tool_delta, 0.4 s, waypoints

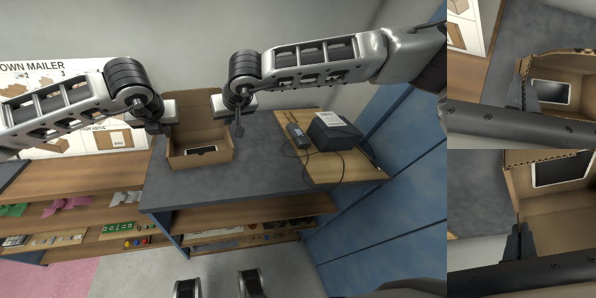R 13 288 402, -13 86 50, -96 1 -27, 2. L -172 289 361, -9 86 51, 99 1 15, 2. Base. Camera 1234, 0 72 69, 100 0 0

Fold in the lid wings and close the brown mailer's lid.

R517507505507475520498 L484507506506525481498 B500500500
